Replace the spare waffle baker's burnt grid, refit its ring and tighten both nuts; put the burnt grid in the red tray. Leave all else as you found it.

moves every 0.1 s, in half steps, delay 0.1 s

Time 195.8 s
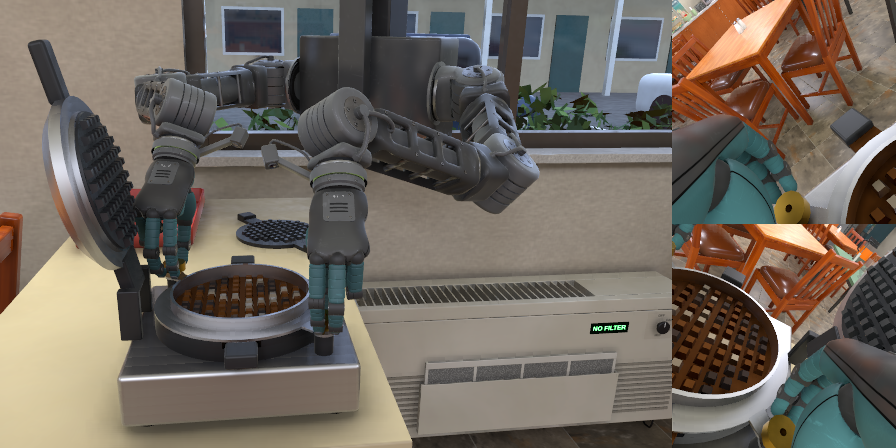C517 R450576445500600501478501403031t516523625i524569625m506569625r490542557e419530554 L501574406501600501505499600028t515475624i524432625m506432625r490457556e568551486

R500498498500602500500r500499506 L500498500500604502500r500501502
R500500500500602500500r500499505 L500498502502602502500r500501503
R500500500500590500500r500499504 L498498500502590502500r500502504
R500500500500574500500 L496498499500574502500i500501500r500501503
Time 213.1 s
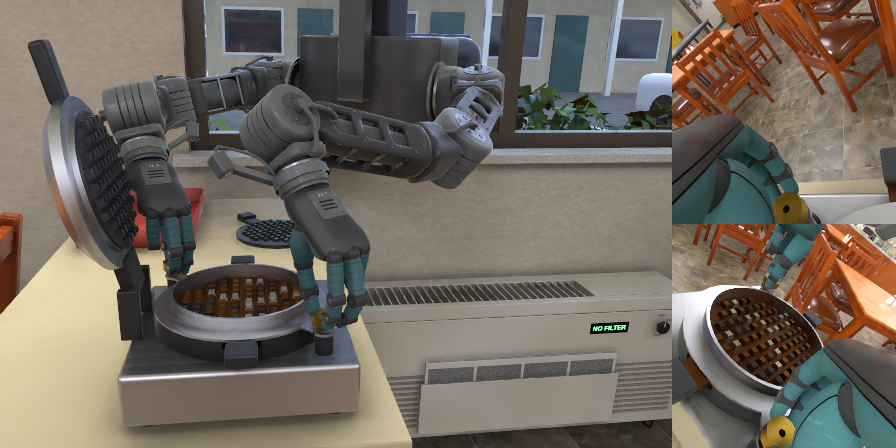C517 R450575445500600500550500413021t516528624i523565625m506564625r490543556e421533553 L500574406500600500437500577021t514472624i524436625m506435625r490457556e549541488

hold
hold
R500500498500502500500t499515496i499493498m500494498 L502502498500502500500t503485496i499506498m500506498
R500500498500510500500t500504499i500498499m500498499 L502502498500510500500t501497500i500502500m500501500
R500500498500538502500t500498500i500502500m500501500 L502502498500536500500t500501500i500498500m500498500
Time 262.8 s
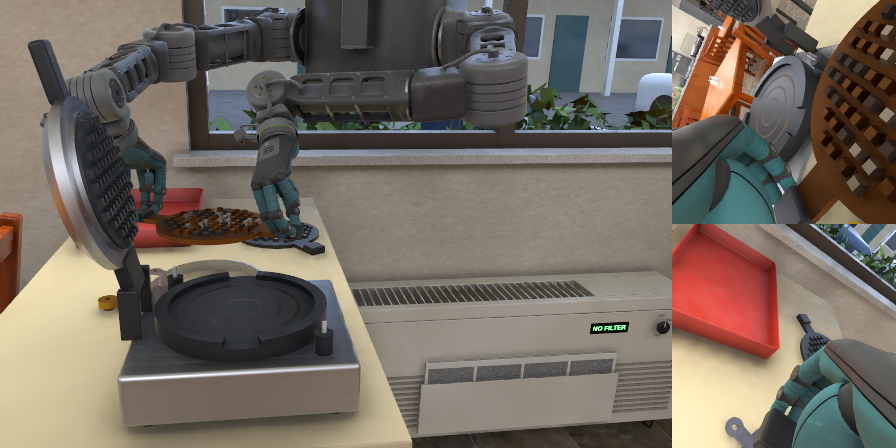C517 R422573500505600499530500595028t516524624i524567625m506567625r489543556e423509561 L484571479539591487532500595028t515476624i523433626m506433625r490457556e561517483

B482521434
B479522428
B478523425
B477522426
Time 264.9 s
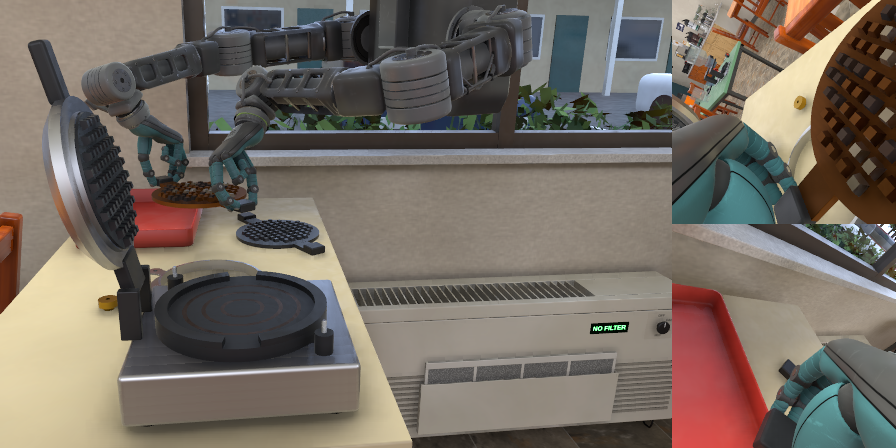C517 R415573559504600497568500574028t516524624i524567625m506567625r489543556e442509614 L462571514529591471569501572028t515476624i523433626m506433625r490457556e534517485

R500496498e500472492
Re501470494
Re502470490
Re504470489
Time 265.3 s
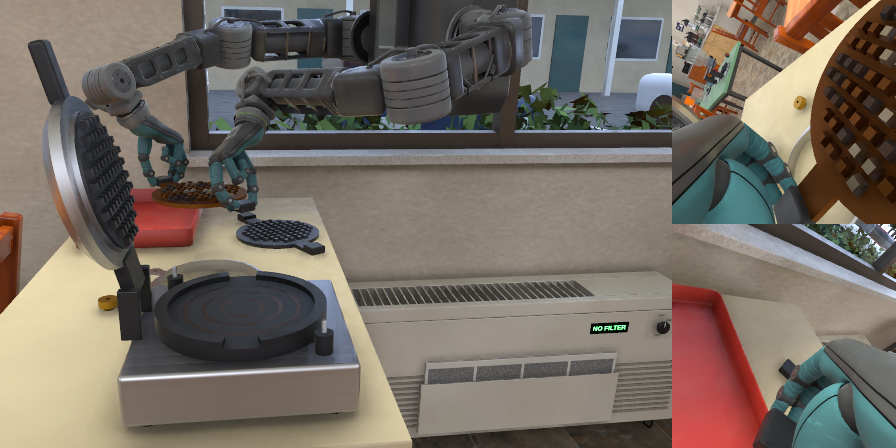C517 R416573559504600497568500574028t516524624i524567625m506567625r489543556e443503613 L462571513530591471569500572028t514476624i523433626m506433625r490457556e534518485

R498496498e507472487 Le500496500
Re509474485 Le500498500
Re511474488 L500500500
hold
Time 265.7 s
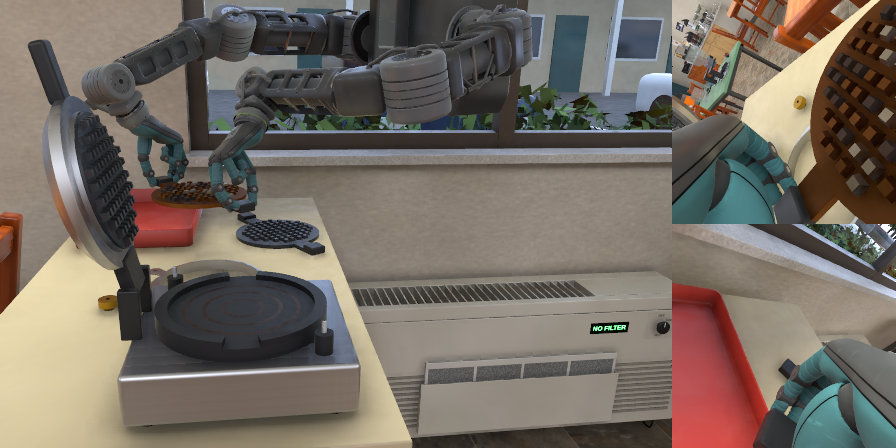C517 R416573559504600497568500573028t516524624i524567625m506567625r489543556e445497610 L462571513530591471569500572028t514476624i523433626m506433625r490457556e534517485

hold
hold
R484502529500506500500 L472500517500506500500
R468506559500514500500e467502563 L444506536500514500500
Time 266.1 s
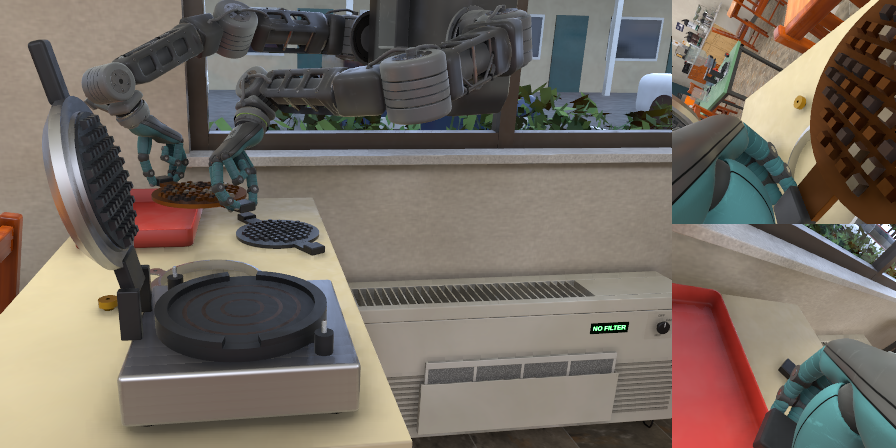C517 R415574561504600497569500572028t516524624i524567625m506567625r489543556e444497611 L461571514529591471570500571028t514476624i523433626m506433625r490457556e532518486

R452508584500520500500e458512585 L420510555500522500500e470500527
R451508592500522500500e461514590 L412510560500524500500e444498554
R453510593500524500500e471508584 L411510560500522500500e440500565
R451510592500524500500e479502573 L408510561500524500500e443502570
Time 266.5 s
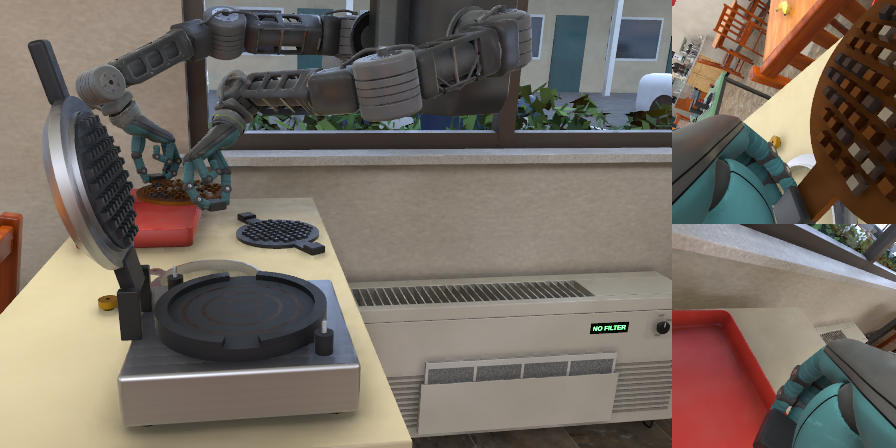C517 R405576579503600496580500560028t516524624i524567625m506567625r489543556e436499629 L443574526524591467581500559028t514476624i523433626m506433625r490457556e520518497

R453512591500524500500e485502566 L408512563500524500500e449502573
R456512589500522500500e488504561 L410512561500524500500e452500576
R456512585500522500500e493504556 L410512561500524502500
R457514581500522500500e494510548 L412514560500524502500e464520587
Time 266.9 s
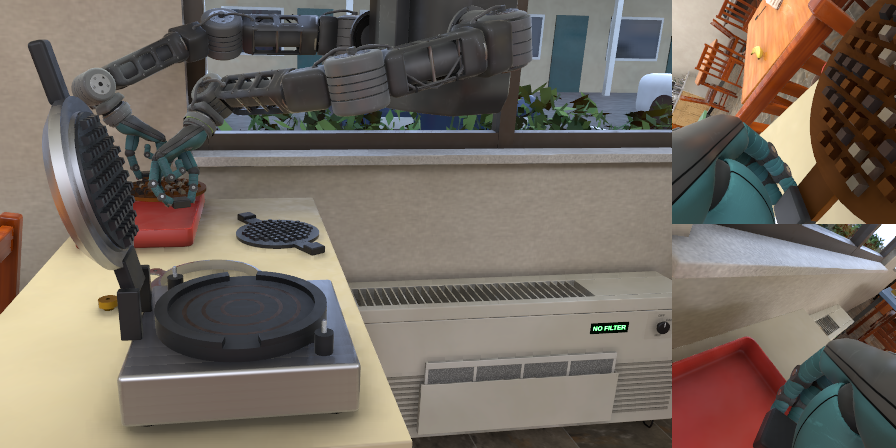C517 R396579598503600495589500546028t516524624i524567625m506567625r489543556e433500642 L424577539519591463590500544028t514476624i523433626m506433625r490457556e510518514

R461520574500520500500e497514534 L420522555500520502500
R467530563500516500500 L433532548500518500500
R478536540500512502500 L453536531500512500500
R488536520e500536508 L474538515500508502500
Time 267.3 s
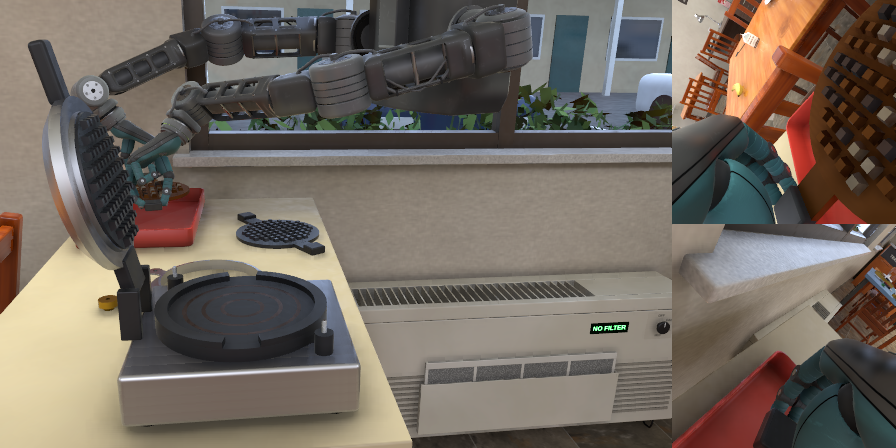C517 R389585611502600495594500534028t515524624i524567625m506567625r489543556e433504647 L410583549514591461594500533028t515476624i523433626m506433625r490457556e505522532

R496522507e499524504 L491524504
R500508502500500500500e500510502 L498508500
Re498496498
hold
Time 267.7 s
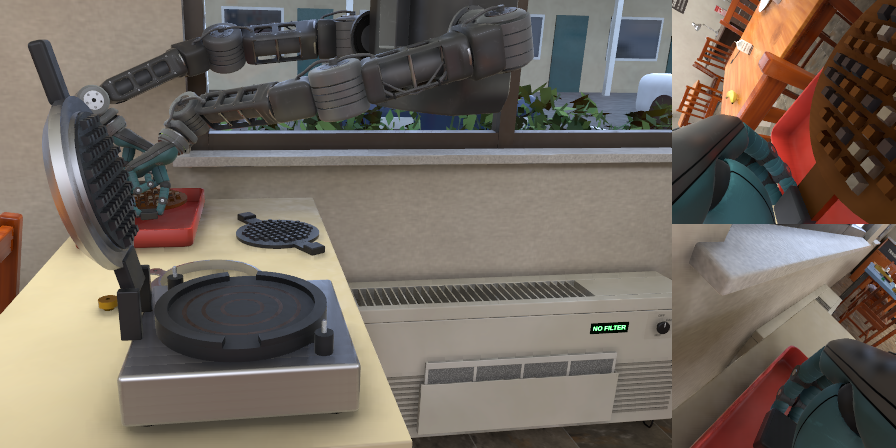C517 R388588612502600495594500533028t515525624i524567625m506567625r489543556e433508647 L409586550512591460595501531028t515476624i523433626m506433625r490457556e505523534

hold
R500518500500502500500 L496520499
R498538502 L494540499500502500500
R500550502 L496550501
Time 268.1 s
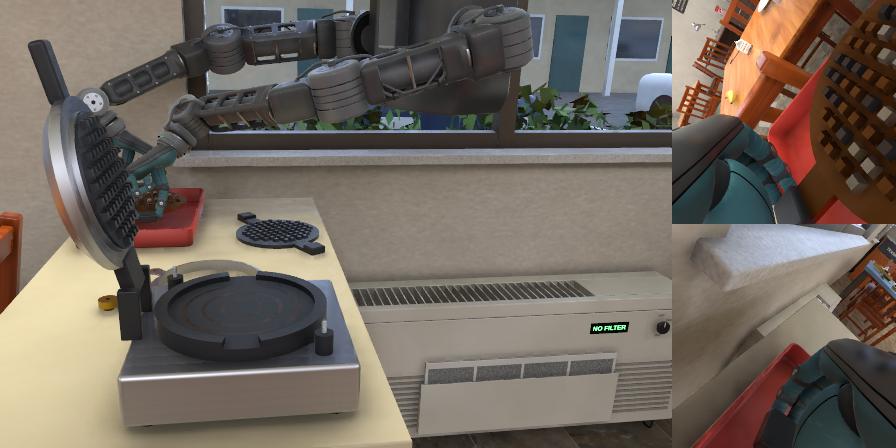C517 R388591612502600495595500532028t515524624i524567625m506567625r489543556e433508647 L408589550512591460595501531028t515476624i523433626m506433625r490457556e505524535

R498546500 L498544500
R498534500 L498534500
R498522500 L498524500
R498510502
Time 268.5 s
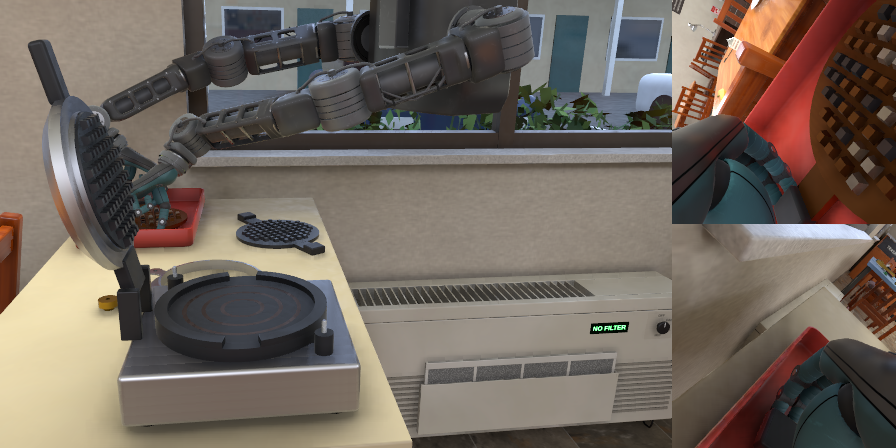C517 R389600612502600495595499532028t515525624i524567625m506567625r489543556e435516642 L408598550512591460595501530028t515476624i523434625m506434625r490457556e506528541

hold
Li499518494m499514495
R500508502500500502500
L502506500
Rt501526492i498487496m500488495 L502508500t503473491i499514496m500511496
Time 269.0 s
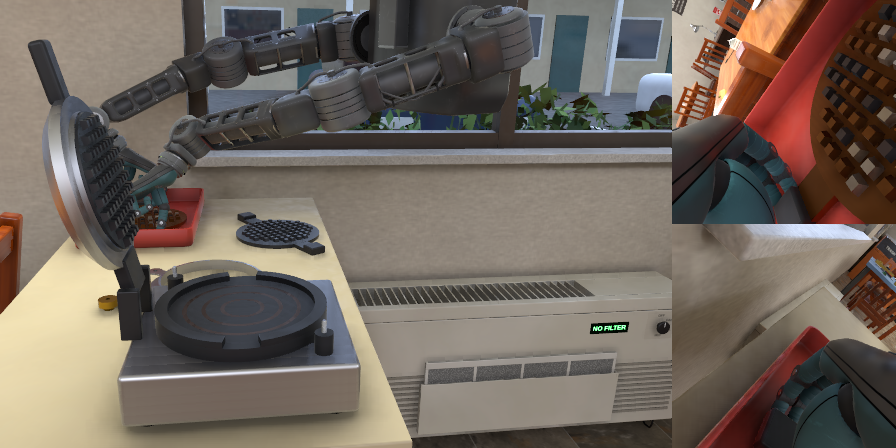C517 R388600612502600495595499532028t515525624i524568625m506568625r489543556e435516642 L407598550511591460595502530028t514477624i524434625m505434626r490457556e506528541

Rt500509498i499495499m500496499 Lt501490498i499505499m500504499
R500506500t500499500i500501500m500501500 L504506501t500501500i499499500m500499500
Rt500497500i500503500m500503500 Lt500503500i500496500m500497500
R500502500t500496500i501505500m500505500 L506502499t500504500i500494500m500495500
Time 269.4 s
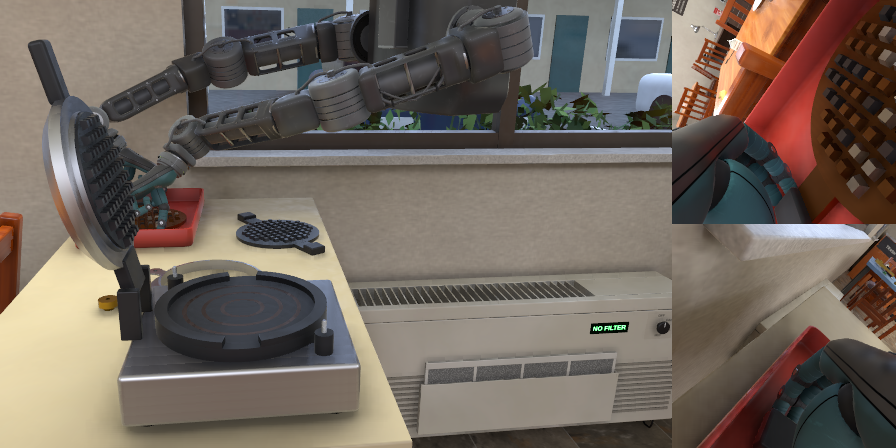C517 R388600612502600495595499532031t515522624i523568625m506569626r489543556e435516642 L407598550511591460595502530031t514479625i523434625m505433626r490457556e506529541

R502492500t500488499i500515500m500514499r500498504 L504492499t501512499i501483500m500485499r500502504
R502480500t500489500i500517500m500511500r500499505 L502478498t501510500i501481500m500487500r500501505
R500460500t500493500i500510500r501499505 L504450499t500506500i500489500m501491500r500501505
R501446494i500501500r501499506e491460523 L512432490t500500501i500499500r500501506
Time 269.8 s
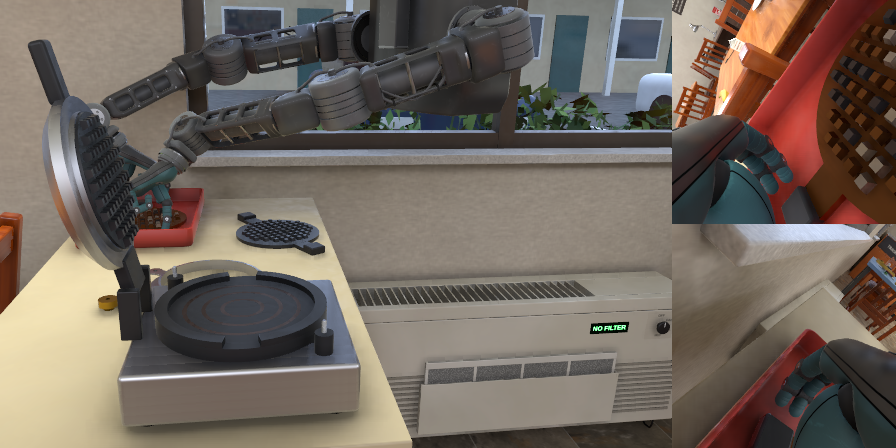C517 R388596613502600495595500532056t515511624i524584625m506581625r489542560e434513645 L408593550512591460595501530058t515490624i524416625m506419625r490459560e506527537

R510444471t500501500e493458507 L537438469t500498500r500501505
R521450447r500499504 L565452450
R529460426i500499500 L584464437r500500502
R531472418i500499500 L591474435
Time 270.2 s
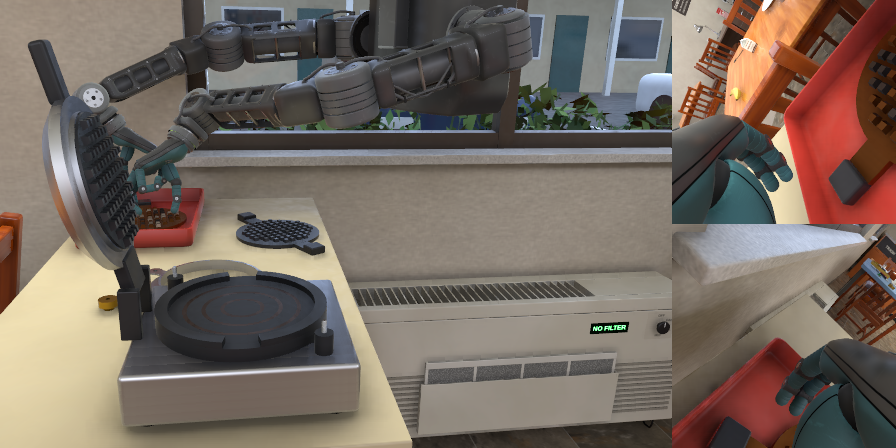C517 R392585603501600495595500532054t515512624i524582625m506582625r490540565e433506644 L420582541511591460595501530054t515488624i524418625m507418626r490460565e512524514

R531478418 L591476435
R531480418 L591476435
R529482424e510494451 L586478438e566488415
R525484436e509494453 L581482443e564484427
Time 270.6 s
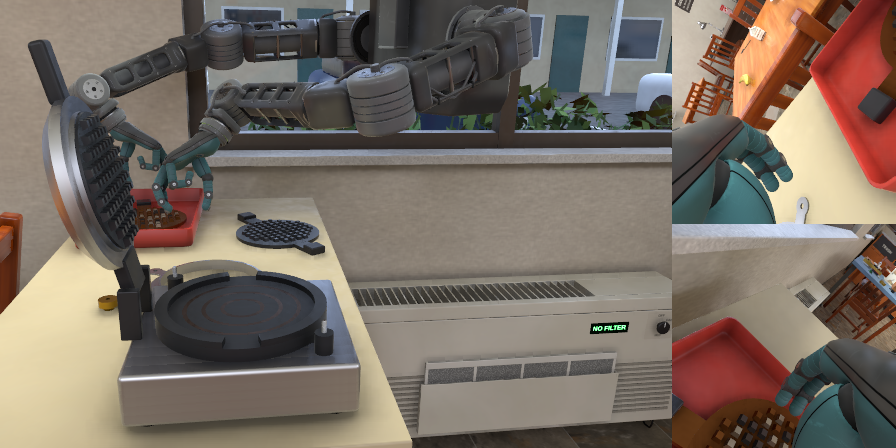C517 R398581586502600495595500532054t515512624i524581625m506582625r490540566e435505635 L438577527511591460595501530054t515488624i524418625m507418626r490460566e526523494

R518486451e507494463 L564486454
R514490462 L547490467
R506494479 L526494483
hold
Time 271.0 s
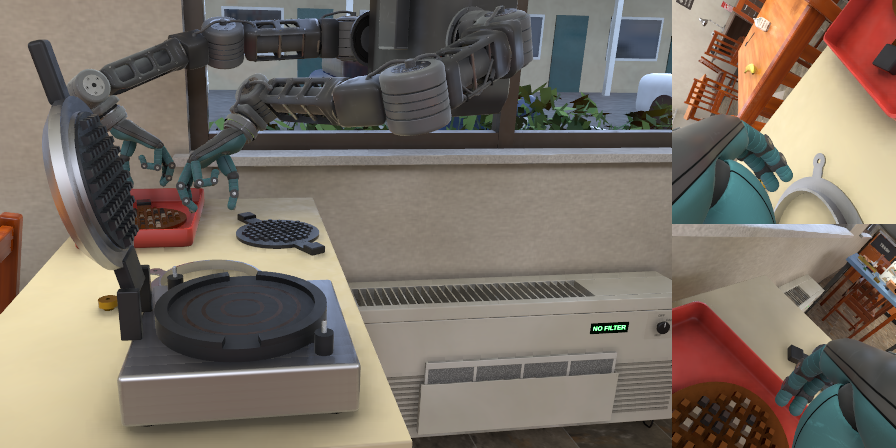C517 R401578577501600495595500532054t515512624i524581625m506582625r490540566e436504628 L449574520512591460595501530054t515488624i524418625m507418626r490460566e535521485

R500500500
hold
hold
B493503501
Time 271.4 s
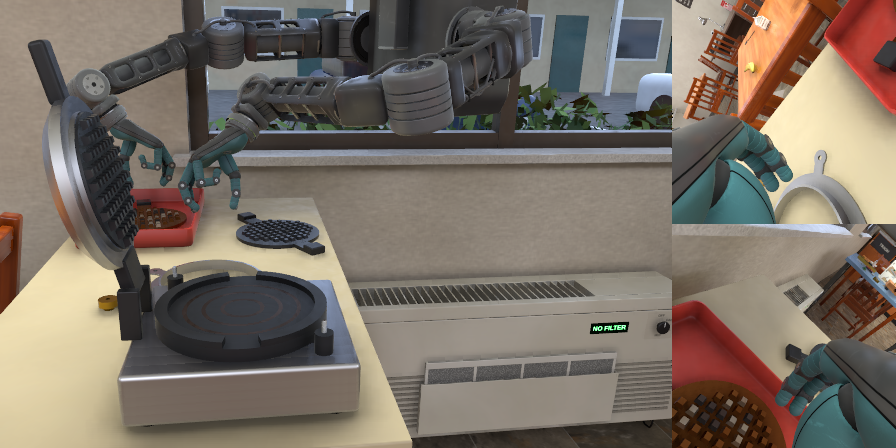C517 R401578577501600495595500532054t515512624i524581625m506582625r490540566e436504628 L449574520512591460595500530054t515488624i524418625m507418626r490460566e535521485

B480509503
B466516506
B456521507
B451524508
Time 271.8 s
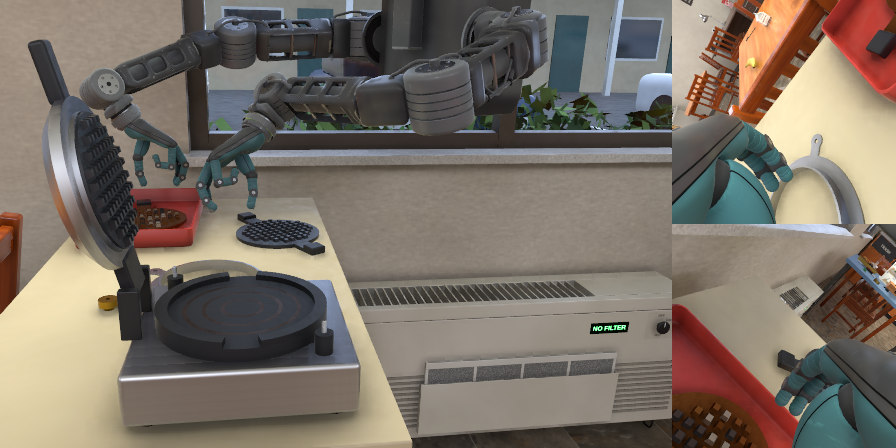C517 R415578577502600495594500534054t515512624i524581625m506582625r490540566e449505629 L464574520513591461595500532054t515488624i524418625m507418626r490460566e550521486

B452524508
B459520507
B470515505
B485508502
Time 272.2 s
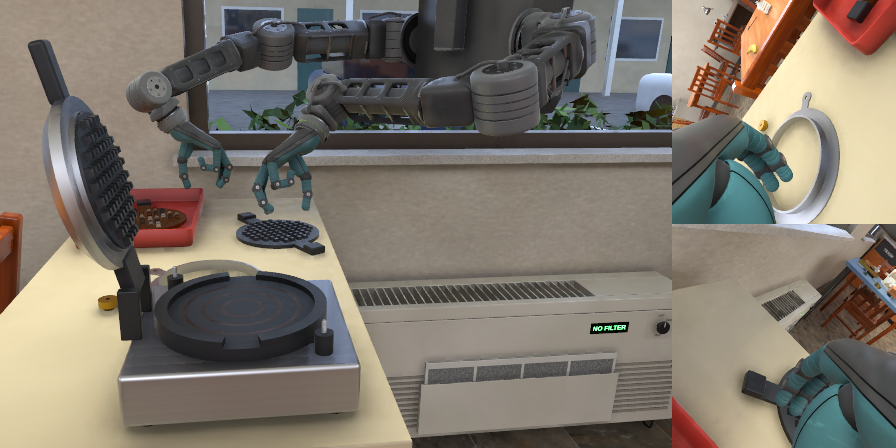C517 R436579577502600495594500535054t515512624i524581625m506582625r490540566e468504629 L486575521514591461594500534054t515488624i524418625m507418626r490460566e572521489

hold
hold
hold
hold
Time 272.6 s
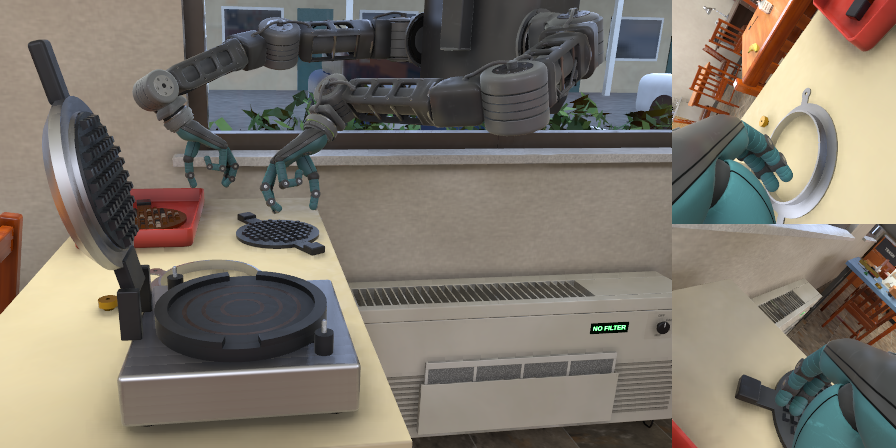C517 R436578577501600495594500535054t515512624i524581625m506582625r490540566e470504629 L486574521513591461594501534054t515488624i524418625m507418626r490460566e573521489

hold
hold
R519512516500490500500 L507514518500490500500
R541526531500480500500 L515530538500480500500
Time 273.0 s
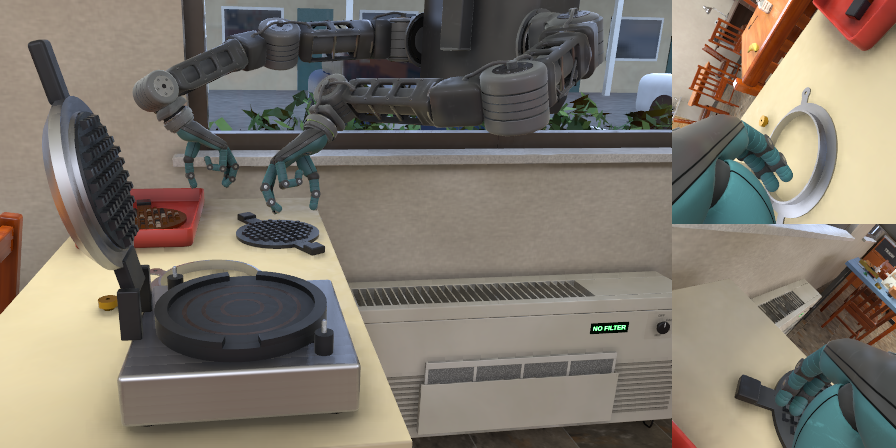C517 R436579577502600495593500536054t515512624i524581625m506581625r490540566e469504629 L486574521514591461594501534054t515488624i524418625m507418626r490460566e573521489

R558536548500474500500 L522542555500472500500
R563538549500470500500e487484563 L523546558498468500500
R560542545500472498500e492490547 L522550553498470498500
R548544536500476498500 L518552544498474498500
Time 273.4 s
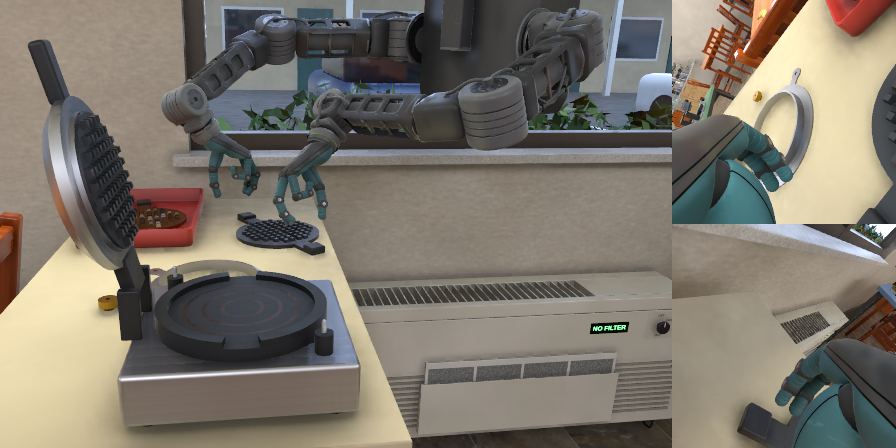C517 R449586586502600495584501554054t515512624i524581625m506582625r490540566e466502641 L491583532522591464585500553054t515488624i524418625m507418626r490460566e567528496

R528546522500486498500 L511550527500484500500
R513540507 L504542511500494500500
R502524498 L500524500
L500508500
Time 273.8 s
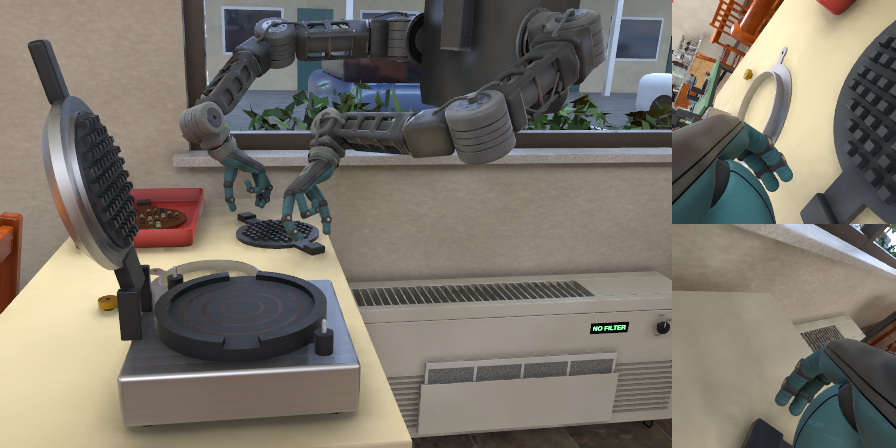C517 R454595590504600496579500561054t515512624i524581625m506582625r490540566e466504645 L493593537526590466579500561054t515488624i524418625m507418626r490460566e564535503

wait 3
R500500500
hold
L498498500
hold
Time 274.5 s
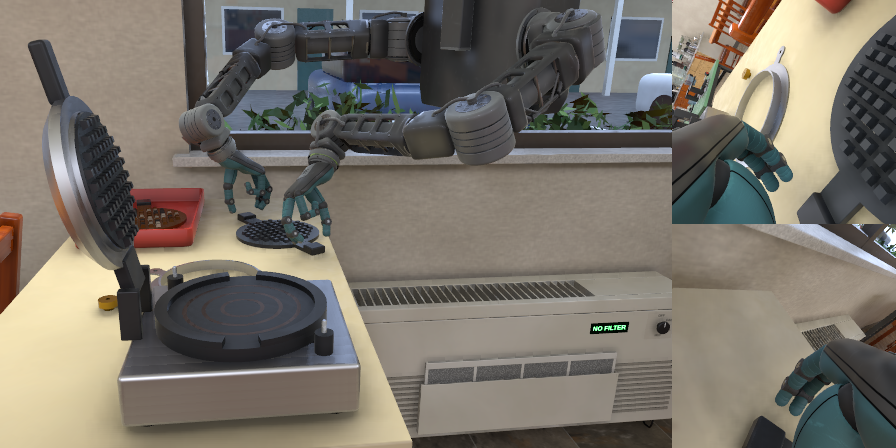C517 R454595590504600495579500561054t515512624i524581625m506582625r490540566e466505645 L493593537526591466579500561054t515488624i524418625m507418626r490460566e564535503

hold
hold
R500508502500498500500t500505500i500495500m500495500 L504508503t500495500i500505500m500505500
R500514502 L507514507
R502518502t500505500i500495500m500495500 L507520507i500505500m500506500
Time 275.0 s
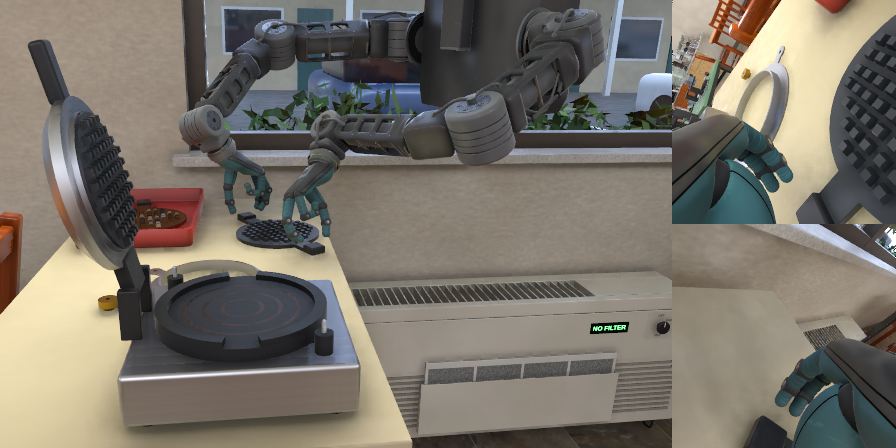C517 R454597590504600495579500561047t515515624i524578625m506578625r490540566e466506644 L494595538526591466579500561048t515485624i524422625m506422626r490460566e564536504

R502518502t500504500i500495500m500495500 L504520503t500496500i500505500m500506500e500502502
R500516500t500504500i500495500m500495500 L500518500t500496500i500505500m500506500
R498512500i500495500m500495500 L498514500t500496500i500505500m500506500
R498510500t500504500i500495500m500495500 L500512500t500496500i500505500m500506500
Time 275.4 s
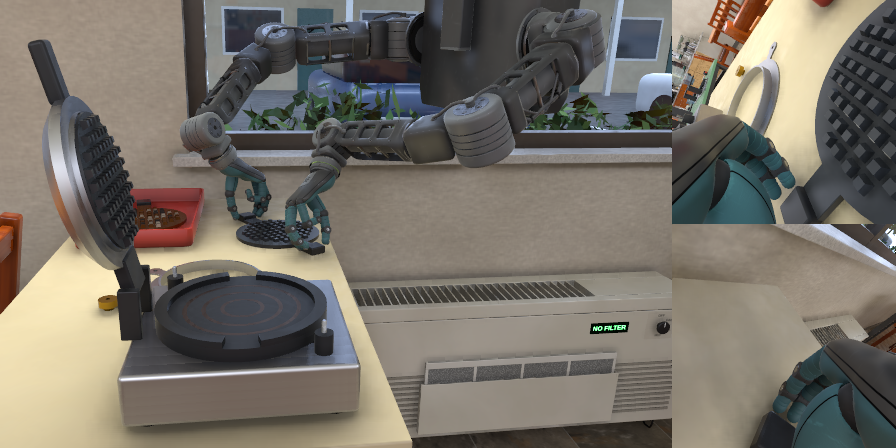C517 R454600590504600495579500561037t515520624i524572625m506572625r490540566e466508644 L494598538526591466579500561037t515480624i524428625m506429626r490460566e564537504

R500508502i500495500m500495500 L500508500t500496500i500505500m500506500
Rt500504500i500495500m500495500 Lt500496500i500505500m500503500
Rt500504500i500501500m500500499 L502504500t499500500i500505500m500500499
Rt500505499i500497499m500497498 Li500505500
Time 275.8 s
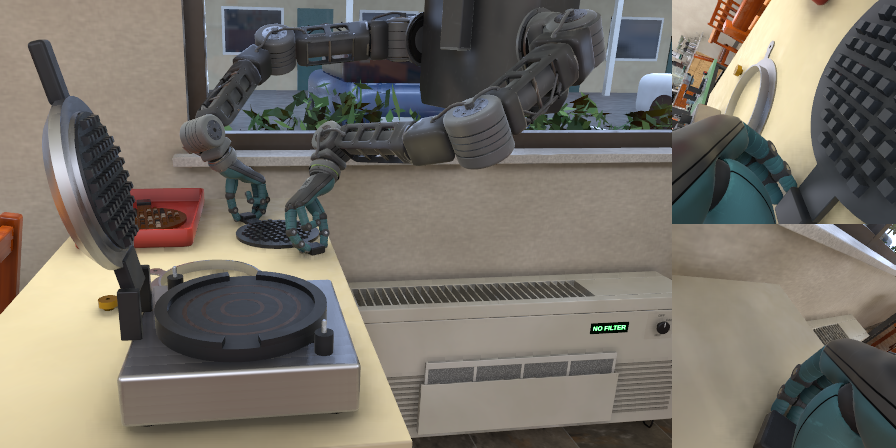C517 R454601590504600496579500561032t515522624i524569626m506569626r490540566e466508643 L494599538526591466579500561032t515479625i524432626m507432626r490460566e564537505

Rt501518496i499491498m500491497r500500498 Lt500492498i500503499m500505498
Rt503529490i498484495m499484494r500500497 Lt502478494i499509497m499511496r500500498
R502502500t503533488i498482495m499482493 Lt503466489i498515495m499517494r500500497
Rt503533488i498482495m499482493r500500497 Lt504464487i498517494m499518493
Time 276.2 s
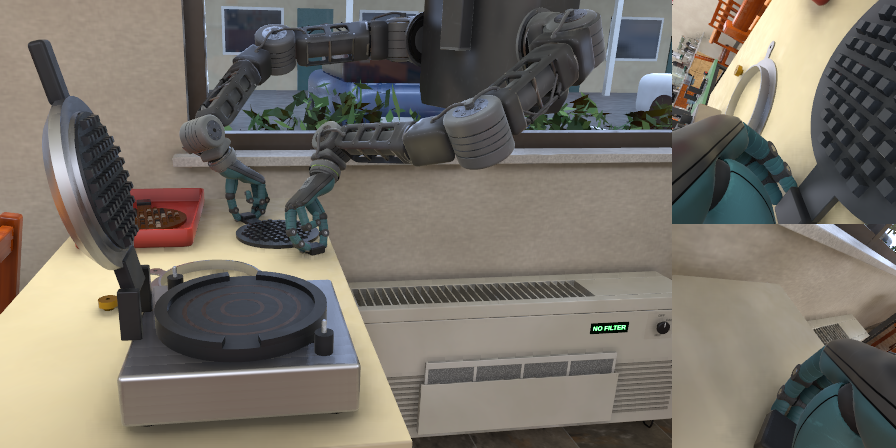C517 R454601590504600496579500561028t515524624i523568625m506568625r490540564e466508643 L494599538525591466579501561029t515477624i524433625m506433625r490460565e564537505

Rr500500497 Lr500500497
L502502500r500500497
R500494500t503533487r500500497 L502494500
R500484500e498486502 L502484500r500500497
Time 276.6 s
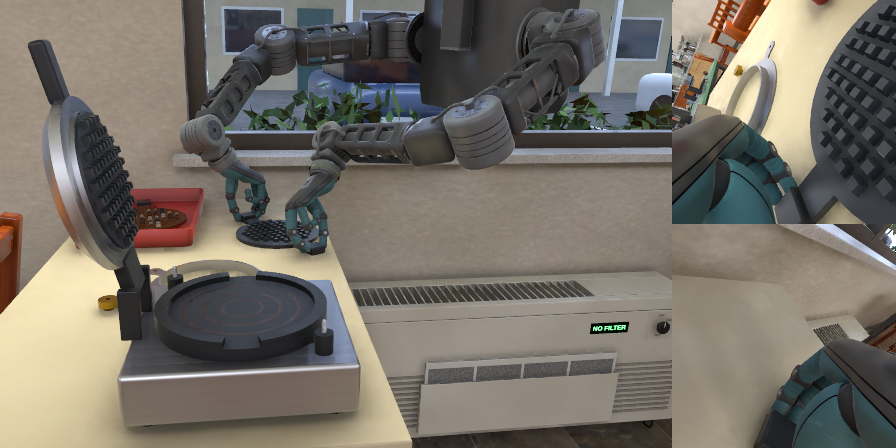C517 R454600590504600496579500561028t515524624i524567625m506567625r490540560e466508643 L494599538526591466579500561028t515476624i524433625m506434625r490460561e564537505

R499460496e497470504 L499462496
R495438487r500501498 L493440486
R487426465 L483426464r500499498
R482430445 L480428445
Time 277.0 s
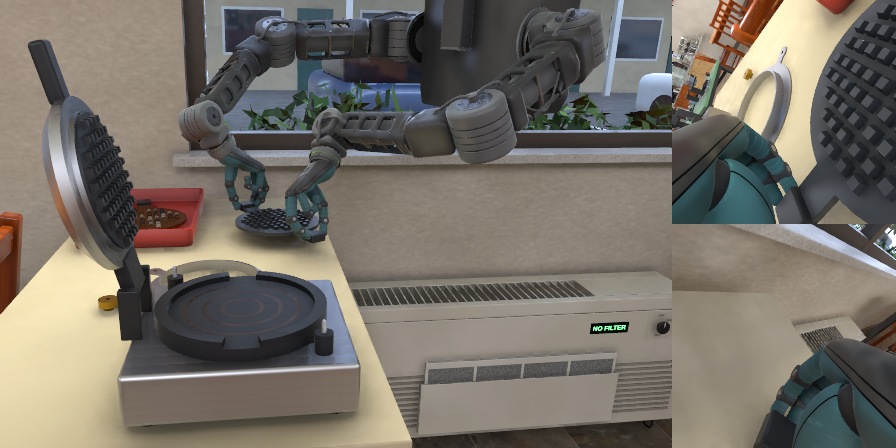C517 R453590588504600496579500561028t515525624i524567625m506568625r490541557e466502643 L493589535526591466579500561028t516477624i524434625m506434625r490459558e564533501

R480438435t504533487r500501499 L479438433
R482452437 L480452437r500499499e512466470
R483464452e514494450 L481464451e511472476
R487474465r500501499e512494462 L487472463e509482484
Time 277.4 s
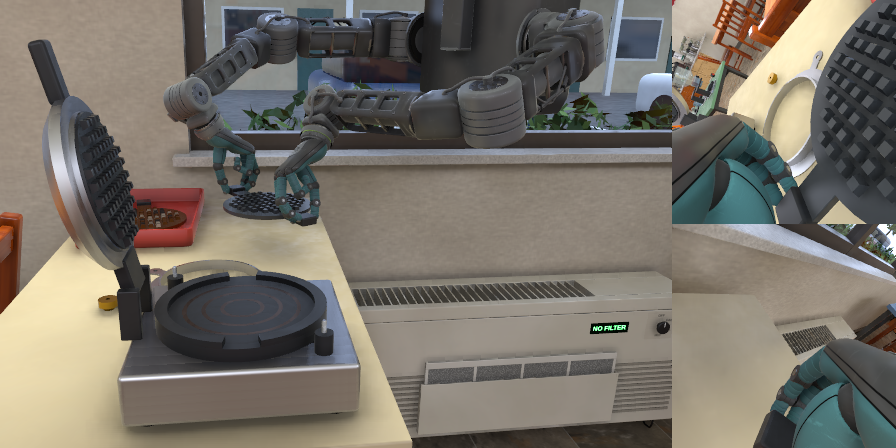C517 R449579575504600496579499561028t516525624i524567625m506567625r490542556e468501632 L489578522526591466579500561028t515477624i524434625m506434625r490458557e567526495

R492484480e506496479 L492486480r500499499e506490491
Re501498494 L497496493500500500500
hold
hold
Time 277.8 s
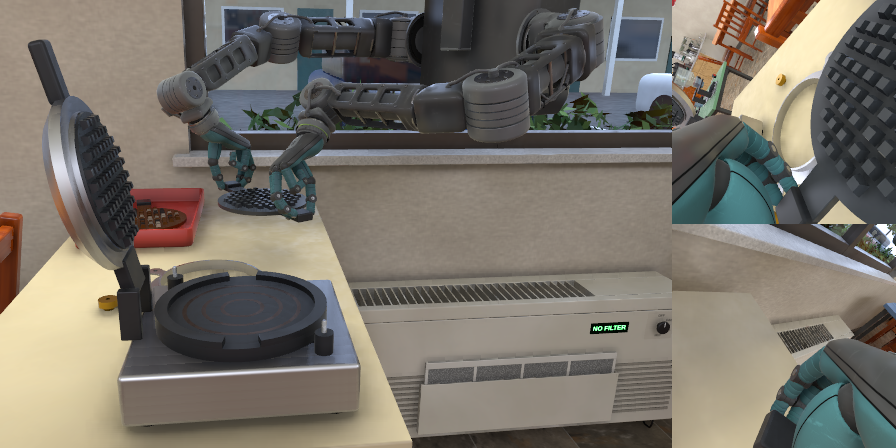C517 R449578572504600496579500561028t516525624i524567625m506568625r490543556e469501629 L488576520526591466580500561028t516477624i524434625m506434625r490457556e567525494

hold
hold
R498498500 L498498500
R496498499
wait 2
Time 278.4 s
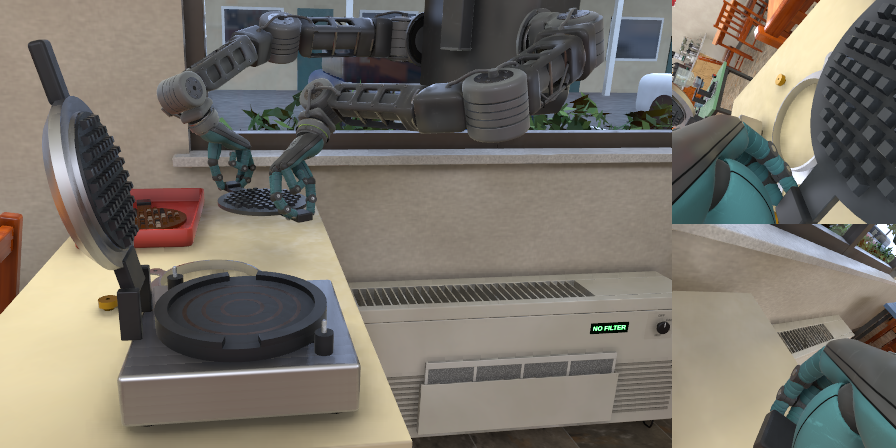C517 R448578572504600496579500561028t516525624i524567625m506568625r490543556e470501628 L488577520526591466580500561028t516476624i524434625m506434625r490457556e567525494

hold
B503498503
B511494512
B521489526
R493494496498500502500 B532483539
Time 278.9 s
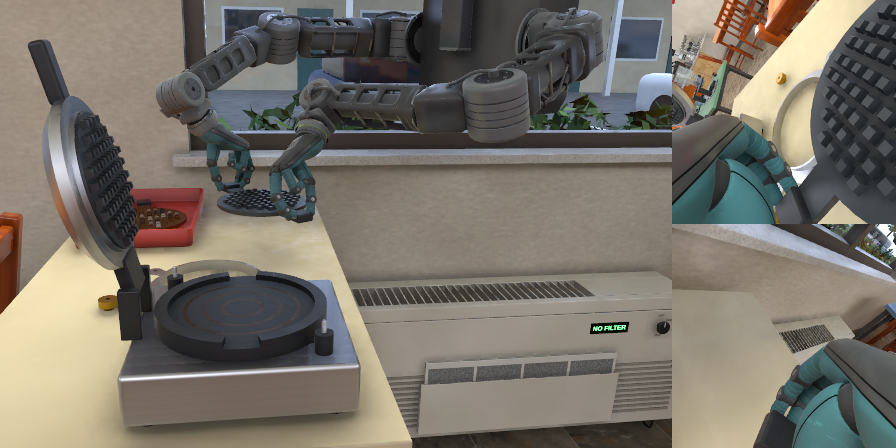C517 R448578571504600496578499562028t516525624i524567625m506568625r490543556e467501627 L488577519526591467579500562028t516476624i524434625m506434625r490457556e567525494

B542477550
R496496499 B549471559
B552465565
B552461568
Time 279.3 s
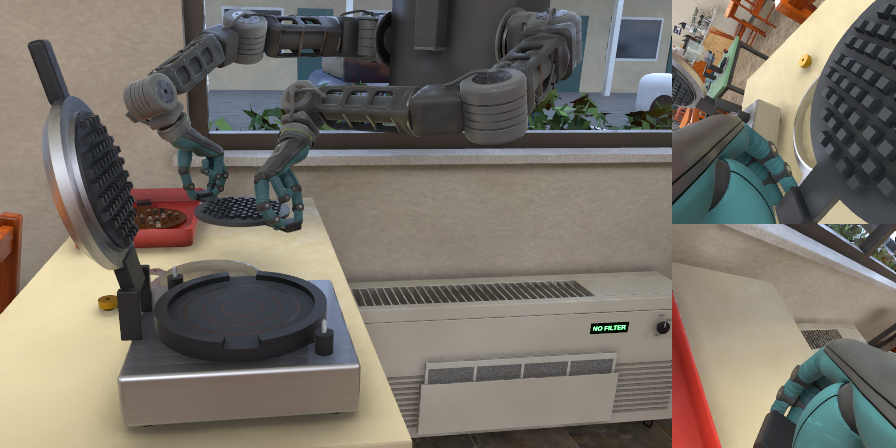C517 R433578545504600496567500574028t516525624i524567625m506568625r490543556e441501600 L481577500531591471568500574028t516476624i524434625m506434625r490457556e564525488

B551460568
B546460565
L501496496500500500500 B539461559
B532465551
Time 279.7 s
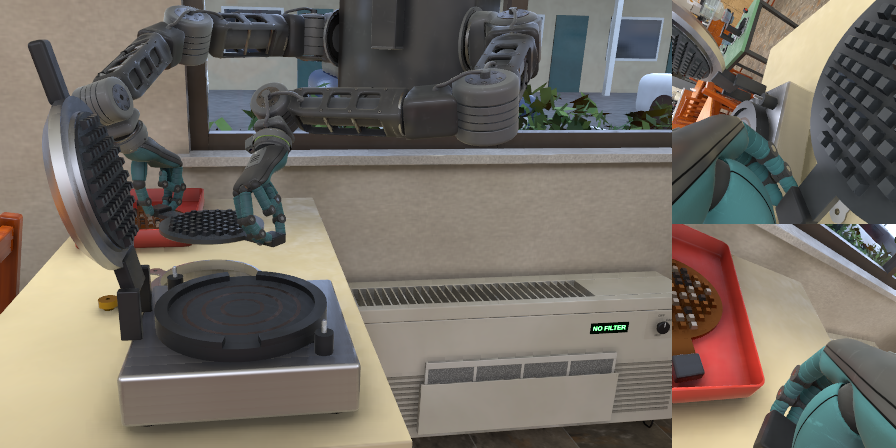C517 R421578516505600497551500586028t516525624i524567625m506567625r490543556e418501573 L477576481536591478552500585028t516476624i524434625m506434625r490457556e560525487

B524472540
B515480527
B507490513
hold
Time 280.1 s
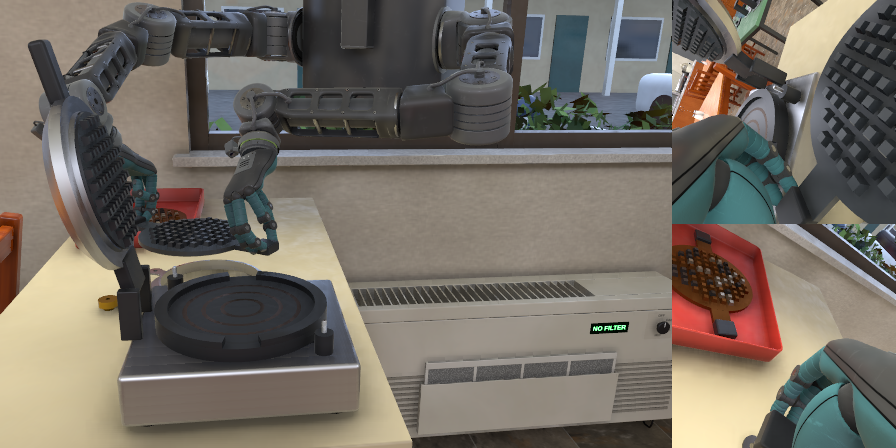C517 R417577502505600497542500591028t516525624i524567625m506567625r490543556e410501563 L476576474538591482543500590028t516476624i524434625m506434625r490457556e559525488

hold
hold
hold
L498498500
